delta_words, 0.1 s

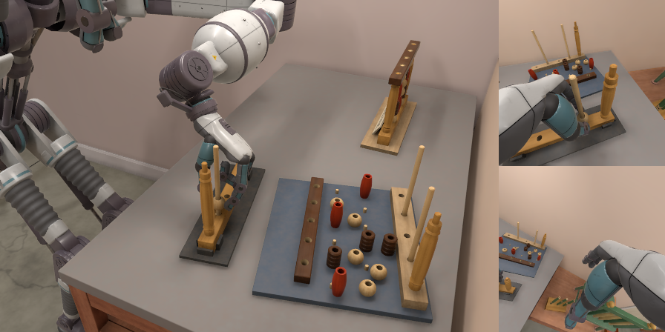R -195 116 421, 0 100 0, 89 0 -46, 119, tips 21 -14 152, 30 130 154, 6 130 155. L -61 550 677, -19 92 -35, -96 -10 25, 12, tips 21 -35 153, 23 -79 154, 9 -55 79. Base. Camera 627, 0 57 82, 100 0 0

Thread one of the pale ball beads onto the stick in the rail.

R right 0t500500500 L down 14 close 12t501493499i501506499m500500499
